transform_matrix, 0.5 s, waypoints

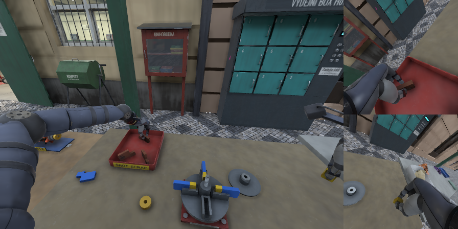R 483 -271 1052, 1 0 -100, 86 -50 1, 0, tips 15 37 124, 16 58 125, 7 45 63, -10 43 55, -22 42 51. L 659 383 867, 0 0 -100, -98 18 0, 5, tips 15 -32 124, 17 -59 126, 6 -45 62, -10 -43 56, -22 -41 51. Base. Camera 136 31 1342, 82 30 -48, 34 -94 0
right matrix: 0.503 0.865 0.007 0.483 0.865 -0.503 -0.002 -0.271 0.002 0.007 -1.000 1.052; gripper: 0.000; thumb: 0.015 0.037 0.124; index: 0.016 0.058 0.125; middle: 0.007 0.045 0.063; ring: -0.010 0.043 0.055; little: -0.022 0.042 0.051
left matrix: -0.176 -0.984 0.000 0.659 -0.984 0.176 -0.002 0.383 0.002 0.000 -1.000 0.867; gripper: 0.005; thumb: 0.015 -0.032 0.124; index: 0.017 -0.059 0.126; middle: 0.006 -0.045 0.062; ring: -0.010 -0.043 0.056; little: -0.022 -0.041 0.051
base: 0.000 0.000 0.000

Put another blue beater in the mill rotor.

right matrix: 0.503 0.864 0.000 0.451 0.864 -0.503 -0.005 -0.330 -0.004 0.003 -1.000 1.053; thumb: 0.019 0.064 0.112; index: 0.021 0.033 0.113; ring: -0.011 0.042 0.056; little: -0.022 0.042 0.050
left matrix: -0.279 -0.959 0.037 0.635 -0.955 0.282 0.097 0.391 -0.103 -0.009 -0.995 0.934; gripper: 0.036; thumb: 0.015 -0.009 0.124; index: 0.015 -0.085 0.126; middle: 0.006 -0.044 0.071; ring: -0.010 -0.042 0.063; little: -0.022 -0.040 0.056
